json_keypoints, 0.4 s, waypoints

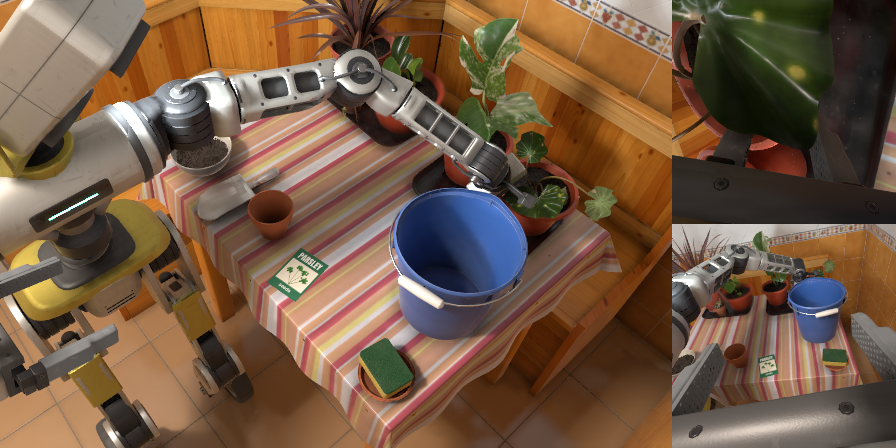R 343 -66 537, -5 96 -27, 100 6 6, 110. L 369 754 115, 2 55 -84, -24 -81 -53, 42. Camera 753 -64 1077, -46 40 -79, 65 76 1
{"right": {"points": [348.9, -181.1, 569.8, 278.6, -69.8, 533.8, 408.1, -61.5, 541.2]}, "left": {"points": [366.8, 688.8, 215.1, 361.5, 729.1, 98.0, 376.4, 779.5, 131.2]}}

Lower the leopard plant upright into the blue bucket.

{"right": {"points": [348.9, -181.0, 569.8, 278.6, -69.7, 533.7, 408.1, -61.4, 541.2]}, "left": {"points": [354.5, 690.5, 199.8, 366.7, 732.0, 83.6, 380.9, 780.9, 119.2]}}
